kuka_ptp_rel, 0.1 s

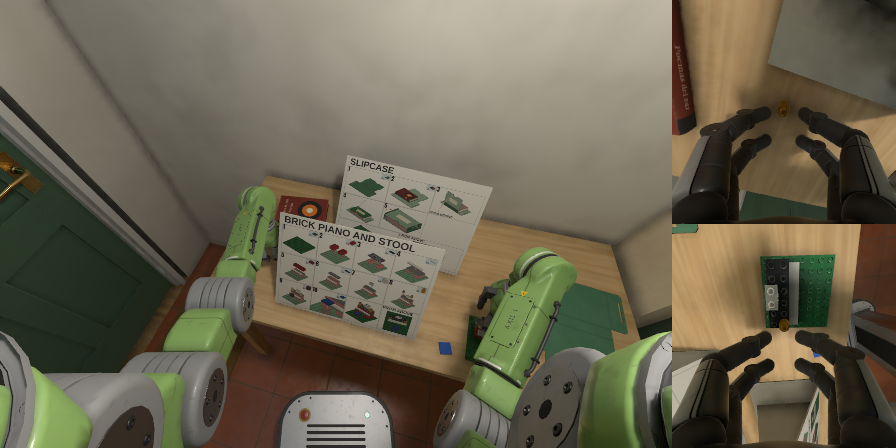R joints 36 -34 60 77 134 128 -62, 337 -388 122, 0 -2 -100, -94 34 -1, 25, tips 19 -21 146, 18 20 147, -18 20 146, -18 -20 146. L joints 1 18 28 36 30 -97 31, 577 202 34, 1 0 -100, -100 -3 -1, 29, tips 19 23 147, 18 -22 146, -18 -22 146, -18 22 146. Torso joints 829. Base. Head 0 55. Camera 103 0 865, 57 0 -82, 0 -100 0

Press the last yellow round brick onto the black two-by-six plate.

R: PTP_REL {A1 0.04, A2 -0.08, A3 0.03, A4 0.07, A5 0.01, A6 0.00, A7 -0.04}
R: GRIP(25.0)
L: PTP_REL {A1 0.00, A2 0.19, A3 -0.44, A4 -0.15, A5 -0.24, A6 0.56, A7 -0.24}
L: GRIP(29.1)
